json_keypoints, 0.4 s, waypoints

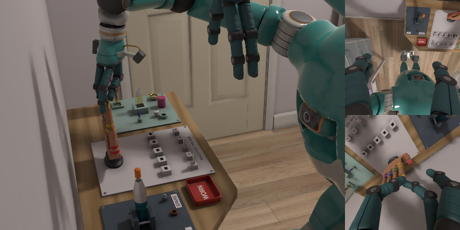R 589 -192 997, 15 1 -99, 56 82 9, 17, tips 0 -2 140, 12 58 147, -12 6 143. L 417 139 1208, 0 0 -100, 0 -100 0, 126, tips 0 75 145, 12 -74 147, -12 -74 147. Base. Camera 668 794 1484, -20 -85 -49, -97 25 -5
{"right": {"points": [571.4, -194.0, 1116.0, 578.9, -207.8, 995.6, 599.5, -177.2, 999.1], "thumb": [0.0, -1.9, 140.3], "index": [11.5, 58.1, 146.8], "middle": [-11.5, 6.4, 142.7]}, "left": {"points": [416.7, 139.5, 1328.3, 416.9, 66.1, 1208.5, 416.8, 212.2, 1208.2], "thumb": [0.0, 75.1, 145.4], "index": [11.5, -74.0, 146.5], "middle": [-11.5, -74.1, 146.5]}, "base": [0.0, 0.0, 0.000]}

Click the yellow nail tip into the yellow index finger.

{"right": {"points": [571.7, -193.6, 1117.5, 571.6, -218.8, 995.7, 608.1, -164.8, 1002.1], "thumb": [0.0, -21.4, 141.4], "index": [11.5, 58.6, 146.6], "middle": [-11.5, 22.7, 143.3]}, "left": {"points": [416.9, 139.6, 1328.0, 417.0, 66.3, 1208.2, 417.0, 212.4, 1207.8]}, "base": [0.0, -0.1, 0.000]}
